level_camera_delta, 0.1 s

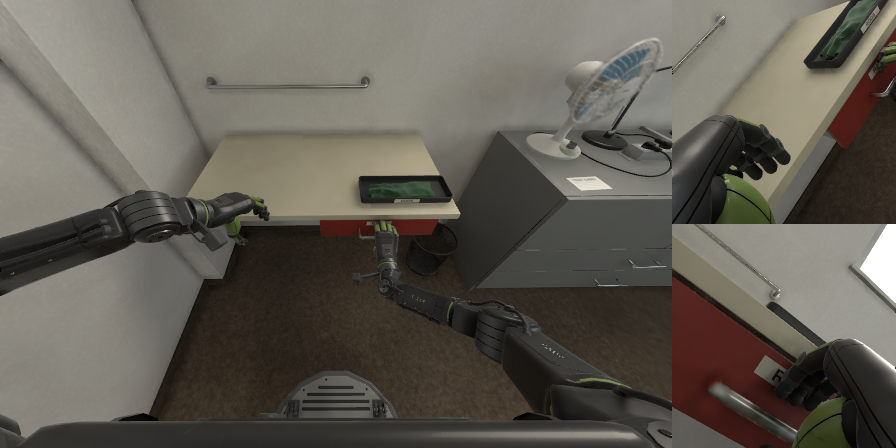R 150 644 517, 0 53 85, 1 -85 53, 41, tips 15 17 124, 21 73 124, 4 75 124, -12 78 121, -27 78 109. L -200 420 355, 11 98 19, -48 22 -85, 62, tips 15 -8 124, 21 -85 126, 4 -85 125, -13 -86 121, -28 -88 110. Base. Head 0 49. Camera 1345, 0 75 66, 100 0 0

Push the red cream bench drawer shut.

R501495504500500500512t500501500i501513501m500512502r500498500l500500500 L500500500500500500499t500500500i500500500m500500500r500500500l500501500 B500500500
